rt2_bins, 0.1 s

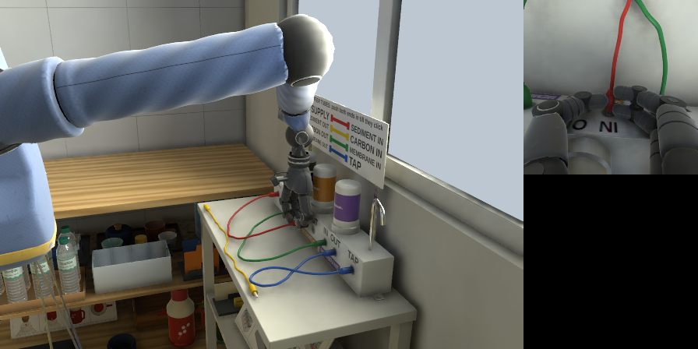R 802 -125 47, 0 0 -100, 14 99 0, 7, tips 0 -16 159, 15 13 161, -15 13 160. Base. Camera 111 -1188 641, 45 83 -33, 88 -48 0

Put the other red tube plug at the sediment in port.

0 127 128 128 128 128 128 255 128 122 131 128 133 131 128 133 130 128 128 128
